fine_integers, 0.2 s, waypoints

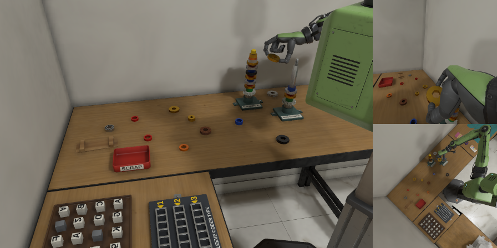R 460 -257 270, 9 59 -81, 91 28 31, 29, tips 16 17 111, 16 76 112, 6 45 63, -11 43 55. Base. Camera -195 674 704, 66 -50 -56, -62 -79 -2
46004,-25686,27009,-15315,-22915,-8198,2888,1633,1674,11123,1590,7644,11228,641,4480,6287,-1077,4336,5549,0,0,0

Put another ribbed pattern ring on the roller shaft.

45503,-27838,28773,-13562,-23353,-7007,1461,1627,2428,11016,1683,6931,11045,642,4488,6289,-1029,4291,5588,0,0,-2
